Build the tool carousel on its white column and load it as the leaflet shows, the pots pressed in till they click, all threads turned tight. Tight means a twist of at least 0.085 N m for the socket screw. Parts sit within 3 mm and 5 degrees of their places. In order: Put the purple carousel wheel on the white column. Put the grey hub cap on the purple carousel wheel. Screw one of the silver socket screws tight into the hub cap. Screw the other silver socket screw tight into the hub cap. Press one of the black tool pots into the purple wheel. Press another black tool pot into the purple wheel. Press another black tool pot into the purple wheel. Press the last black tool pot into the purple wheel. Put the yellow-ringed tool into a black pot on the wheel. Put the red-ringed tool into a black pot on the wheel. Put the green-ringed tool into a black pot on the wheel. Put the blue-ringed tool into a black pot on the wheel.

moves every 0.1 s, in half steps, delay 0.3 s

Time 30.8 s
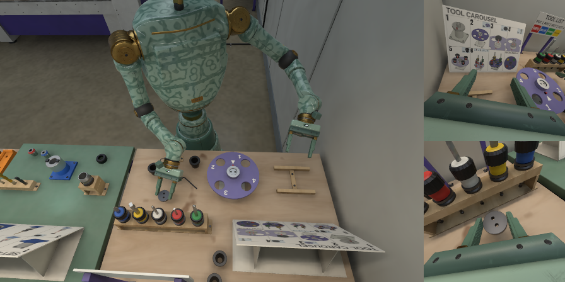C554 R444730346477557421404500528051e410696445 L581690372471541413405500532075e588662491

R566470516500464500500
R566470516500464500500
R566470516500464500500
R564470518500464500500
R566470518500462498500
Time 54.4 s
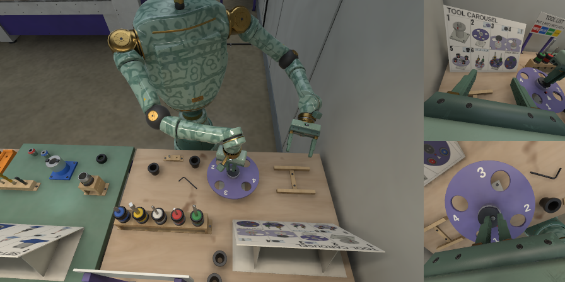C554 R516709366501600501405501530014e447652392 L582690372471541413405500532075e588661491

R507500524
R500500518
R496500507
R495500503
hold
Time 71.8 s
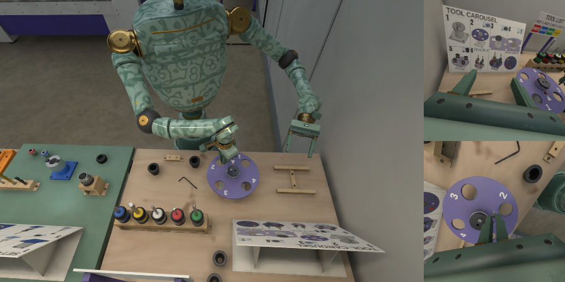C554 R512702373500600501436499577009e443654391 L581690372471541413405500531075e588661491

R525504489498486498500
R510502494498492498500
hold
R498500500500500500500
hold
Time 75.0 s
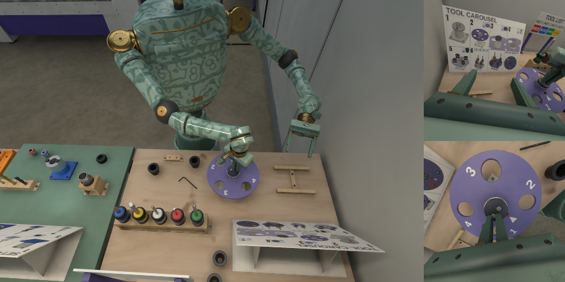C554 R522708368501600501438499578007e456651397 L581690372471541413405500532075e588661491

R501500494500582500510
R501502496498552500506
R501504496
R504502493
R506500491
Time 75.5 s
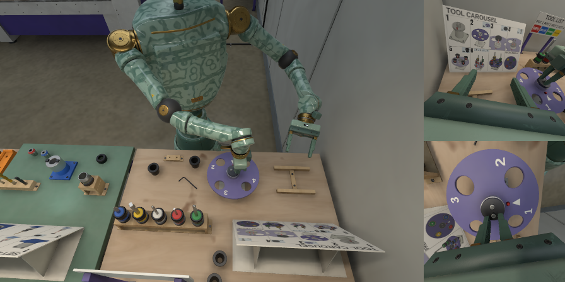C554 R523709367501600502502498600017e457650398 L582690372471541413405500532075e588661491

R505500503
R499500516
R490500516
R484500509
R478500509
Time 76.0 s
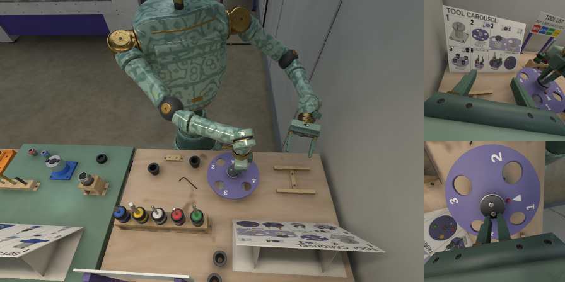C554 R524709368501600501505499600013e458650398 L582690372471541413405500532075e588661491

R480500508
R489500496
R497500483
R505498485
R512498490
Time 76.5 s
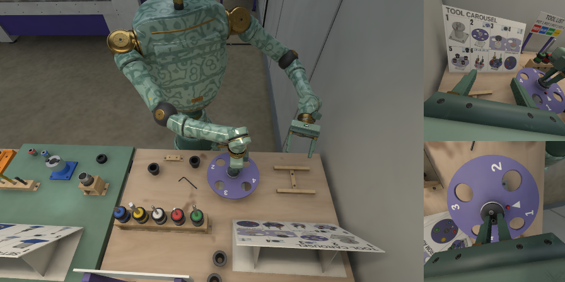C554 R520710367501600500505499600013e453653396 L581690372471541413405500532075e588661491

R517498489
R518498492
R511498504
R503498517
R490500516
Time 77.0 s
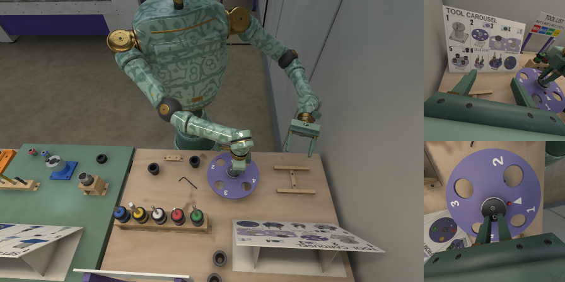C554 R523710367501600502505498600015e458650398 L581690372471541413405500532075e588661492

R482498508
R478500509
R480500506
R489500496
R497500483
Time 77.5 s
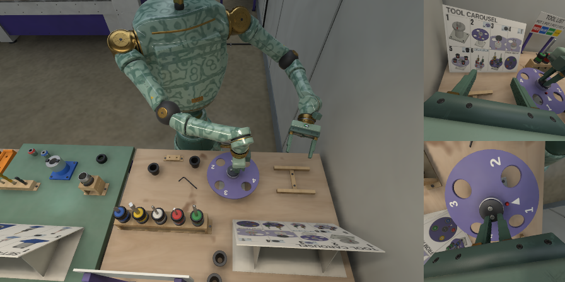C554 R521709368501600500505500600015e454653397 L582690372471541413405500532075e588661491

R507498485
R512498490
R517498489
R518498492
R511496504
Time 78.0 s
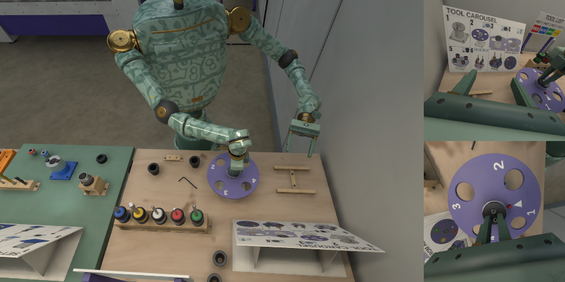C554 R521710367501600502505498600015e455652397 L581690372471541413405500532075e588661492

R503496515
R492500517
R484500509
R478500508e472512486
R478500508
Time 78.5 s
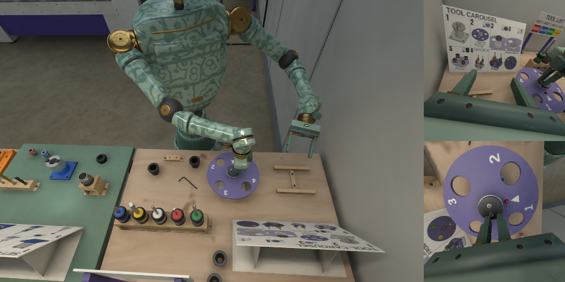C554 R524709368501600501505499600014e458650399 L582690372471541413405500532075e588661491

R487500495
R497500483
R507498485
R514498491
R517498489
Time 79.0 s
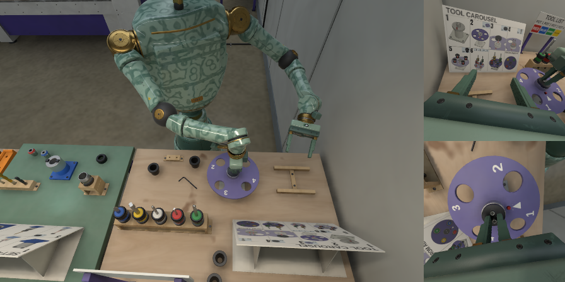C554 R520710367501600501505499600013e453653396 L581690372471541413405500532075e588661491

R516498491
R511496504
R503496515
R492500517
R484500509
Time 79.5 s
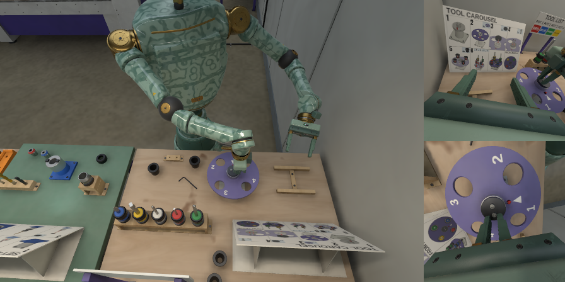C554 R524710367501600502505498600014e459649398 L581690372471541413405500531075e588661492

R478500508
R480500508
R489500496
R497500483
R505498485
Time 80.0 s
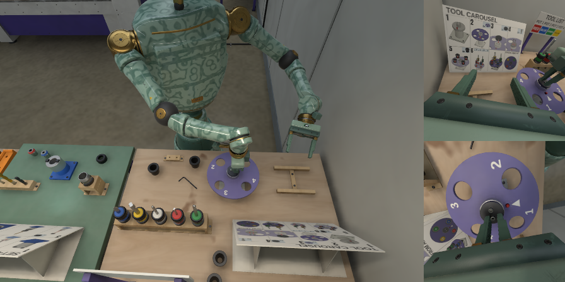C554 R520709368501600500506500600014e453653396 L581690372471541413405500532075e588661491

R512498490
R517498489
R518498492
R511496504
R503496515
